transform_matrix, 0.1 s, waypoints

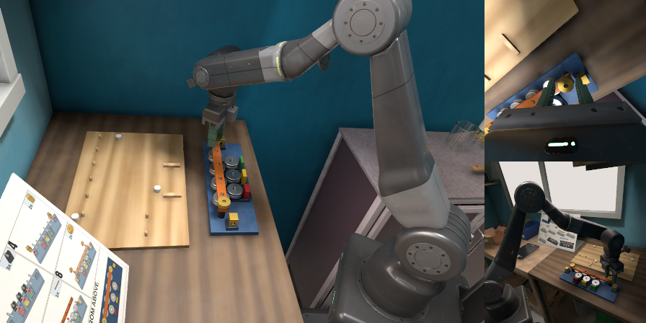R 599 -178 921, 0 0 -100, 0 -100 0, 38. Base. Camera 335 555 1509, 18 -75 -64, -92 -36 17
matrix: 1.000 0.004 0.000 0.599 0.004 -1.000 -0.003 -0.178 0.000 0.003 -1.000 0.921; gripper: 0.038
base: 0.000 0.000 0.000

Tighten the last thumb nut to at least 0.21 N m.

matrix: 1.000 0.024 -0.002 0.599 0.024 -1.000 -0.002 -0.178 -0.002 0.002 -1.000 0.922
base: 0.000 -0.001 0.000
